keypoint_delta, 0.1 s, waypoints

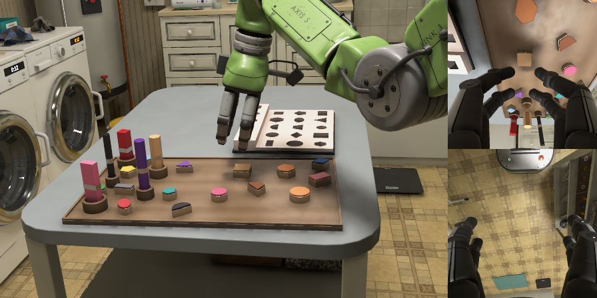R 554 274 769, 0 100 0, -94 0 34, 126, tips 18 -74 147, 18 74 147, -18 74 147, -18 -74 147. L 1 322 874, -22 97 4, -17 0 -99, 27, tips 18 25 146, 18 -19 145, -18 -19 145, -18 19 145. Base. Camera 401, -2 37 93, 100 5 0

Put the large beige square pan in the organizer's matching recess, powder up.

R500500500500501501500500501 L500500500499500490501500510t500502501i500492501m500492501r500508501 B500501499
